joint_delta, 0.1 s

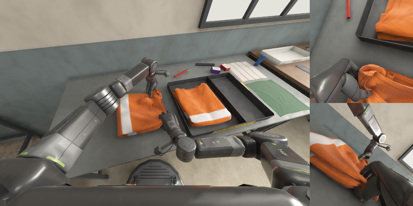R joints 43 40 -94 132 -29 -76 84, 365 -43 27, 49 16 -86, 81 27 51, 27, tips 15 23 124, 22 67 125, 4 65 126, -13 57 123, -28 91 109. L joints 73 -2 -64 40 55 -84 15, 573 20 21, -48 19 -86, -80 32 52, 28, tips 15 -8 124, 21 -52 126, 4 -51 126, -13 -48 122, -28 -50 110. Torso joints 280. Base. Head 0 50. Camera 93 -1 562, 60 0 -80, 0 -100 0

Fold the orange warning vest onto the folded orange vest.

R498500499496499502503473t503532488i499480494m500489495r500502499l501498501 L496503499505499502502472t501473497i499511496m500505497r500502500l500501500 B500500500
